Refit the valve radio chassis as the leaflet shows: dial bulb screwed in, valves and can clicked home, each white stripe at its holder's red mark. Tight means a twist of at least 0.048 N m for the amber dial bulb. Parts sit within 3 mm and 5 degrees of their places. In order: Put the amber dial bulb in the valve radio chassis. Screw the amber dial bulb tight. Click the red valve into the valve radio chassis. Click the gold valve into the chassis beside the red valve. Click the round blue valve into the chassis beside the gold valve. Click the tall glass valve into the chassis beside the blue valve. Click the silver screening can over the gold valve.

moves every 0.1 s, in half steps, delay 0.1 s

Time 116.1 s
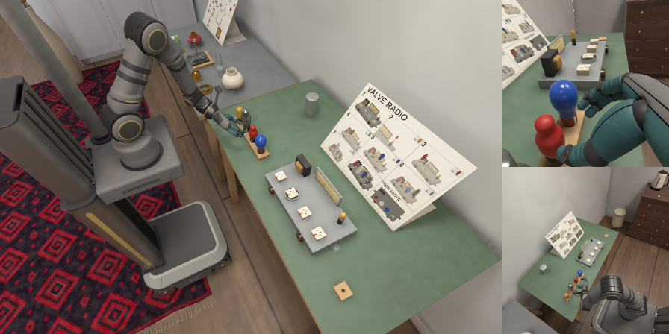C553 R481680434574564519525500403046t513510604i520568605m506569605e422580421

hold
hold
R499500494
hold
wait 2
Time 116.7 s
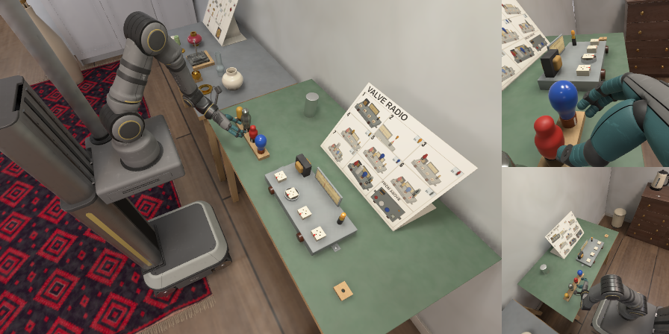C553 R481680433574564519525500403046t513510604i520568605m506569605e422579421

hold
R507512500500496500500
R521520502500494500500
R531530504500492500500
R534532503502492501500
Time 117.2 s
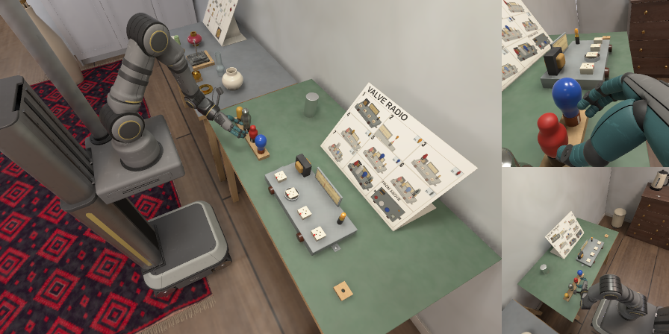C553 R485683434574564521528500404046t513510604i520568605m506569605e424582422

R533530505
R530528505t500503500i500497500m500497500
R524526507t500506500i500495500m500495500
R518522505i500495500m500495500
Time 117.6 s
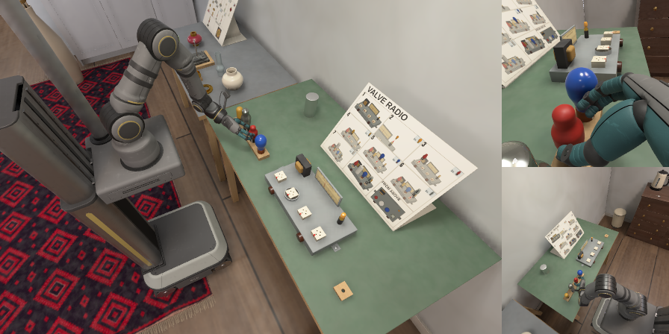C553 R491688436573565523530500405041t513512604i520566605m506566605e428586424

R511514502t500505500i500495500m500495500
Rt500504500i500495500m500495500
R499502497t500504500i500495500m500495500
Rt500503500i500499500m500499500
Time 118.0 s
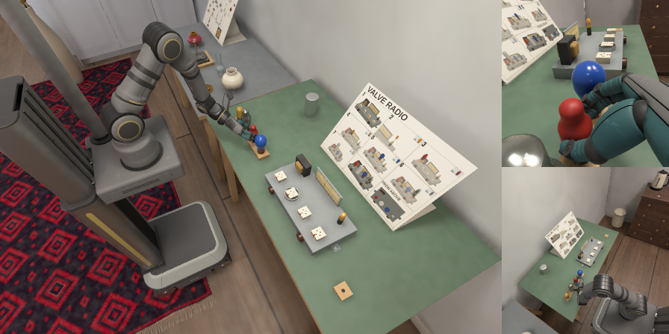C553 R492690436573564524531500405033t513516605i520561605m506561605e430588425

Rt500511498i499496499m500497499
Rt501518495i499493498m499493497
Rt501519495i499492498m499492497
R497498498t501519495i499489498m500490497
